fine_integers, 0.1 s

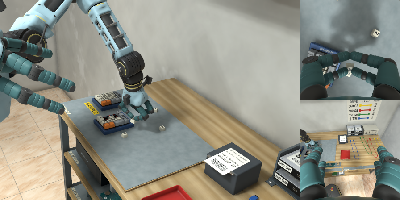R 430 -33 464, 48 74 -48, 84 -55 -1, 112, tips 19 -66 131, 19 66 131, -19 66 131, -19 -66 131. L 270 522 57, 3 21 -98, 99 -14 0, 0, tips 19 7 108, 19 -7 108, -19 -11 109, -19 11 109. Base. Camera 805 -400 705, -41 78 -48, 87 49 5
43019,-3293,46400,-20639,-11094,-12242,11170,1858,-6584,13116,1857,6569,13122,-1857,6569,13122,-1857,-6569,13122,26962,52190,5662,-22578,-19645,-2455,0,1857,692,10826,1857,-681,10826,-1857,-1085,10870,-1857,1071,10899,0,0,0

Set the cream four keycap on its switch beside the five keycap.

43018,-3297,46398,-20642,-11091,-12244,11170,1858,-6583,13116,1857,6567,13122,-1857,6567,13122,-1857,-6567,13122,23447,52372,5722,-19068,-22740,-2027,0,1857,645,10731,1857,-603,10717,-1857,-771,10742,-1857,803,10745,-2,-2,-1
